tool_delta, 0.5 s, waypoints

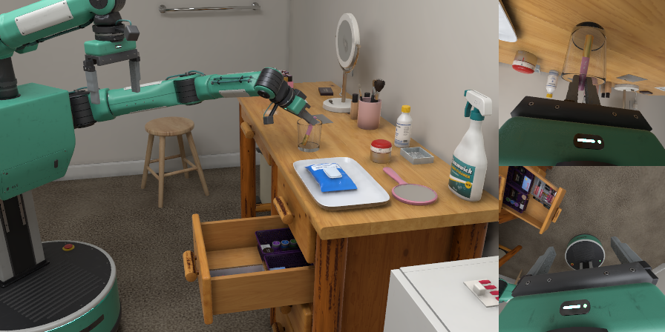R -309 296 1130, 0 100 0, -57 0 -82, 110. L 192 501 1539, 66 67 33, -45 0 89, 13. Camera 940, 0 39 92, 100 1 0

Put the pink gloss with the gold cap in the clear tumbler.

R500500500500500500500 L499499498500500500512
